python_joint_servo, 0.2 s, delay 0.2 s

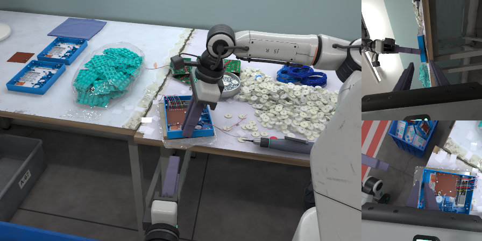R joints 30 118 -23 107 -61 77 -13, 362 -494 42, 25 8 -96, 29 -96 0, 14. L joints 84 -5 -104 89 -56 -17 -129, 367 -355 30, 9 -100 0, 0 0 -100, 48. Torso joints 57. Camera 253 176 625, 14 -76 -63, -98 -20 1
right.servo_j([0.524, 2.059, -0.401, 1.861, -1.063, 1.349, -0.221])
right.gripper.move(0.014)
left.servo_j([1.464, -0.093, -1.817, 1.555, -0.978, -0.299, -2.246])
left.gripper.move(0.048)
torso.move(0.057)

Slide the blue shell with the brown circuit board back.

right.servo_j([0.520, 2.060, -0.390, 1.856, -1.058, 1.358, -0.221])
